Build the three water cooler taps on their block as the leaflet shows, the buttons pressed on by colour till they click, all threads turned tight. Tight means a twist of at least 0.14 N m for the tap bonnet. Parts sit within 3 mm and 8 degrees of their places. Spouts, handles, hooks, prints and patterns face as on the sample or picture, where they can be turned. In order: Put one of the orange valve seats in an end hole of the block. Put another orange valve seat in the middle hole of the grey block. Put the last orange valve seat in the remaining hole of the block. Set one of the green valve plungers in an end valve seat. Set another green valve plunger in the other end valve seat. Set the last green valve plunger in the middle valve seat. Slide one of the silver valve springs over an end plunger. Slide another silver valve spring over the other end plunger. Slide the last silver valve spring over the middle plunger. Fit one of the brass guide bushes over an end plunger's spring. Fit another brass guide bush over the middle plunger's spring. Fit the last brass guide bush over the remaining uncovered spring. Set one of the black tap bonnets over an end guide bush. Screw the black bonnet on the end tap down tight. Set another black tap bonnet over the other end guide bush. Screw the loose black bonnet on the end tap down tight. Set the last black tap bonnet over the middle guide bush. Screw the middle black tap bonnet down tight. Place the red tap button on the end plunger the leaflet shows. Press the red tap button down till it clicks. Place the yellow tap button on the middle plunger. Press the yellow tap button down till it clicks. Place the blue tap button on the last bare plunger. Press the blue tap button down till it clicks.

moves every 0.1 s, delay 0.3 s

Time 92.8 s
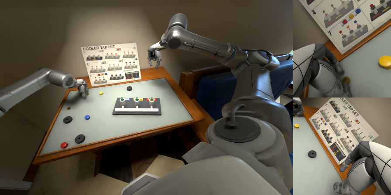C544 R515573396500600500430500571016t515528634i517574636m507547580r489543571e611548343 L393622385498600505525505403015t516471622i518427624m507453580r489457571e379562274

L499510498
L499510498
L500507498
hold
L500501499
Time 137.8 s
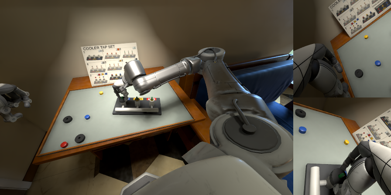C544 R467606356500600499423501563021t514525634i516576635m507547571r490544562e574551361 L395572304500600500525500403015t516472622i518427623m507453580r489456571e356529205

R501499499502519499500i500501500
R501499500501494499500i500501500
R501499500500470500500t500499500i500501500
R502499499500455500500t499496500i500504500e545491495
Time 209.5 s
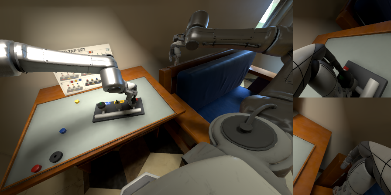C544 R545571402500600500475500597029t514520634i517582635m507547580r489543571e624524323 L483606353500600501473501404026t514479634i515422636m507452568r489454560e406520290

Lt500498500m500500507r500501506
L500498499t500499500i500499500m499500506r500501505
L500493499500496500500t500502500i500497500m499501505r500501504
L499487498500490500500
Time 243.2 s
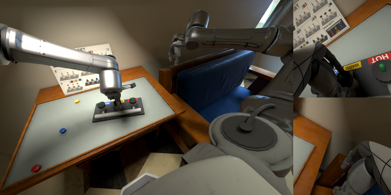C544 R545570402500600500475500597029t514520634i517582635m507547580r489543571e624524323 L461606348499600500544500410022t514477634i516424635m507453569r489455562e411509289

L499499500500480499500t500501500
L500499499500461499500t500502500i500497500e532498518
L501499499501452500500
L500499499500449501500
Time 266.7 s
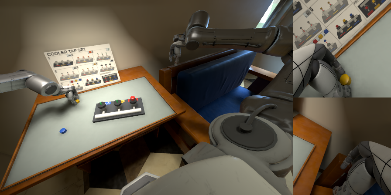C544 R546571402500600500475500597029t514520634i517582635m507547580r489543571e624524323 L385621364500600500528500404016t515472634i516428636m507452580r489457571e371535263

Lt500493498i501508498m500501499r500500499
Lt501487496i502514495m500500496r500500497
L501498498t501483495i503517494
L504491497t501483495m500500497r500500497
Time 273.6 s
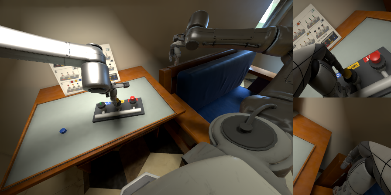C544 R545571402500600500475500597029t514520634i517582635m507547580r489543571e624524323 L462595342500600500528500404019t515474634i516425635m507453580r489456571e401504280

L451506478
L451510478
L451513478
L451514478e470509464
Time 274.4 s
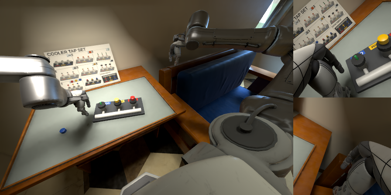C544 R545571402500600500475500597029t514520634i517582635m507547580r489543571e624524323 L428599326500600501528500404022t514476634i517423636m507453580r489456571e375506253

L455521480e483515466
L460521482e487514472
L472520487
L485517493
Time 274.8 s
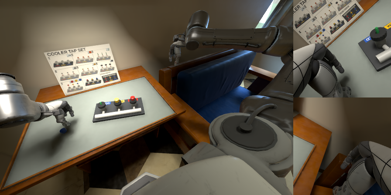C544 R545570402500600500475500597029t514520634i517582635m507547580r489543571e624524323 L407607317500600500528500404022t514476634i517423636m507453580r489456571e365511235

L494510497
hold
hold
hold
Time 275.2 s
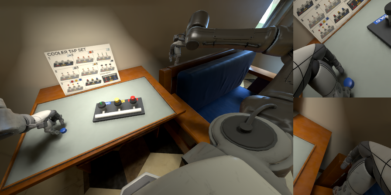C544 R546570402500600500475500597029t514520634i517582635m507547580r489543571e625524324 L395616312500600500528500404022t514476634i517423636m507453580r489456571e361516227

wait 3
L501500499
hold
L500499499
hold
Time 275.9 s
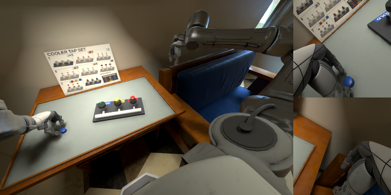C544 R545570402500600500475500597029t514520634i517582635m507547580r489543571e624524323 L394616312500600500528500404022t514476634i517423636m507453580r489456571e361517227

L500500499
L500506499
L500511499t500499500i499502500
L500510499t501496500i500505500
L500507498i500505500
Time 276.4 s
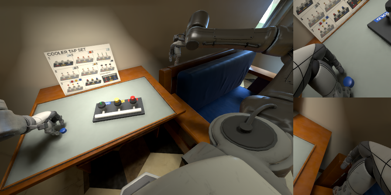C544 R545570402500600500475500597029t514520634i517582635m507547580r489543571e624524323 L394616312500600500528500404022t514476634i517423636m507453580r489456571e361517227

L500503498t501496501i500506500
Lt501497501i500505500
Lt500496500i500506500
Lt501495500i500506500
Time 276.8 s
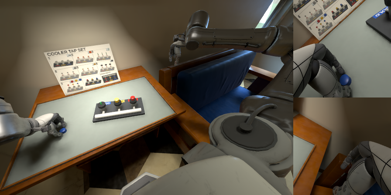C544 R545570402500600500475500597029t514520634i517582635m507547580r489543571e624524323 L394621312500600500528500404017t515473634i516426636m507453580r489456571e360520229

Lt500496499i500504499
L500500499t501490497i502509497m500500499r500500499
Lt501484495i502515494m500500496r500500497
Lt502482494i503517494
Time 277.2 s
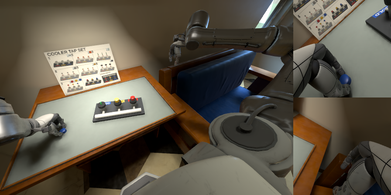C544 R545570402500600500475500597029t514520634i517582635m507547580r489543571e624524323 L394621312500600500528500404012t515470635i516431636m507453580r489456571e360520229

L502494500t501482495m500500497r500500497
L505485502t502482495m500500497r500500497
L513477508t501483495m500500497r500500497
L524473516t501483495m500500497r500500497
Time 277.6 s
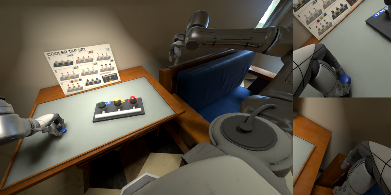C544 R545570402500600500475500597029t514520634i517582635m507547580r489543571e624524323 L394621312500600500528500404010t515469634i517433635m507453577r489456568e360520229

L532471523t501482495m500500497r500499497e516482531
L536473525t501482495m500500497r500499497
L539474526t501482495m500500497r500499497
L539475526t501483495m500500497r500499498
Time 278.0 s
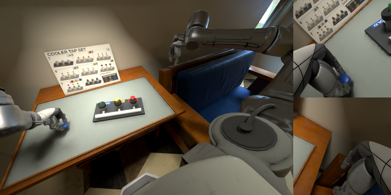C544 R546570402500600500475500597029t514520634i517582635m507547580r489543571e625524324 L400612316500600500528500404010t515469634i517433635m507452573r489456565e363515232

L538476526t501483495m500499497
L538477526t501483495r500498499e527487534
L538480526t501483495
L538482525t502483495
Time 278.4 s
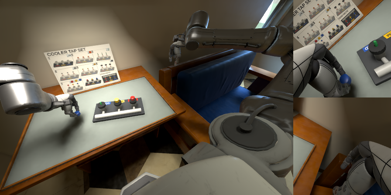C544 R545571402500600500475500597029t514520634i517582635m507547580r489543571e624524323 L416601328500600500528500404010t515469634i517433635m507452569r489455561e371508247

L531489520t502483495
L520500513t502483495
L510504506t502483495
L503502501t502483495
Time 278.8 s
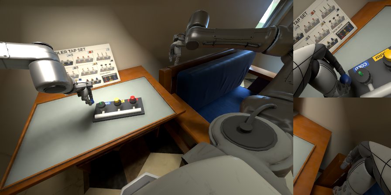C544 R545570402500600500475500597029t514520634i517582635m507547580r489543571e624524323 L433592340500600500528500404011t515469634i517433635m507451567r489453560e383503262

Lt502483495
Lt502483495
Lt502483495
Lt502483495
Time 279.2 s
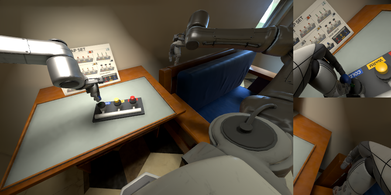C544 R545570402500600500475500597029t514520634i517582635m507547580r489543571e624524323 L439593344500600500528500404011t515469634i517433635m507451567r489453560e387504267

Lt502483495
L499500498t502483495
Lt502483495
Lt502483495
L499499499t502483495
Lt502483495
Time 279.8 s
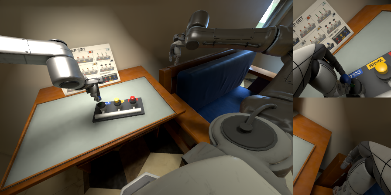C544 R545570402500600500475500597029t514520634i517582635m507547580r489543571e624524323 L439593344500600500528500404011t515469634i517433635m507451567r489453560e387504267

L499500498t502483495
L500506498t502483495
L500512497t502483495
L500512498t502483495
L500509499t502483495
L500507498
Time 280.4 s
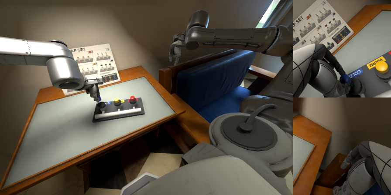C544 R545570402500600500475500597029t514520634i517582635m507547580r489543571e624524323 L439594344500600500528500404011t515469634i517433635m507451567r489453560e387505267

L499505498
L499502499
hold
hold
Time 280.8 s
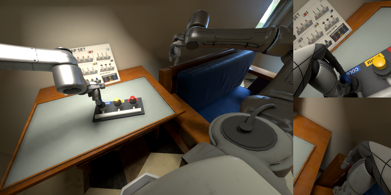C544 R545570402500600500475500597029t514520634i517582635m507547580r489543571e624524323 L439599343500600500528500404011t515469634i517433635m507451567r489453560e387507269

Lt501487497i501512497
Lt500496499i500504499
Lt500501500i501500500
Li501500500
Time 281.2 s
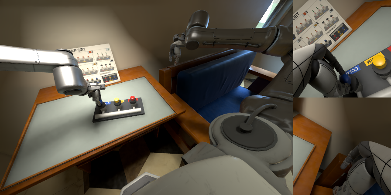C544 R545570402500600500475500597029t514520634i517582635m507547580r489543571e624524323 L439599344500600500528500404011t515469634i517433635m507451567r489453560e386508269

Lt500501500i500499500
L500499498
L500492497t500503500i500497500
L500485496t499504500i500496500e502490496
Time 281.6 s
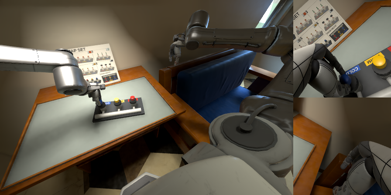C544 R545570402500600500475500597029t514520634i517582635m507547580r489543571e624524323 L439599344500600500528500404013t515471634i517431636m507451567r489453560e386507269

L501487490m500500501
L503494484t500501500i500497500m500501506r500502505
L503499484i499498500m500502508
L502501487m500502508r500501506
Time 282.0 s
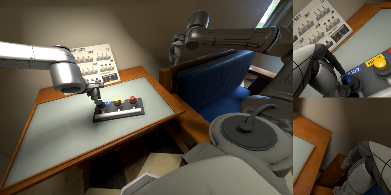C544 R545571402500600500475500597029t514520634i517582635m507547580r489543571e624524323 L439596343500600500528500404018t515474634i517427636m507451567r489453560e387506268

L501504492m499500506r500501506
L500506497m499499505r500501505
L500507498m500500502r500501504
L499509498m500500502
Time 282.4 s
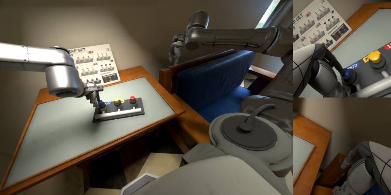C544 R545571402500600500475500597029t514520634i517582635m507547580r489543571e624524323 L440596337500600501528500404019t514474634i516425636m507454576r489455566e386503266

L499511498
L499513498
Li500497501
Li500496501
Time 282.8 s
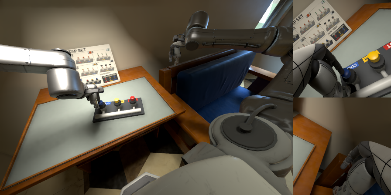C544 R545571402500600500475500597029t514520634i517582635m507547580r489543571e624524324 L440597337500600502528502404018t514474634i516427635m507454579r489456571e385504267

L499508498i500496502
L499503497i500496502
L499498497
L500495498
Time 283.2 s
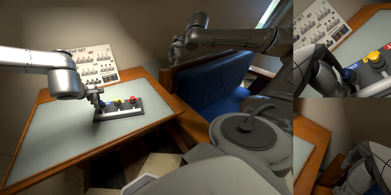C544 R545571403500600500475500597029t514520634i517582635m507547580r489543571e624524324 L440597338500600503528503404018t514474634i516426634m507453580r489456571e385505267

L500495499
Li500501499
Li500502499
hold
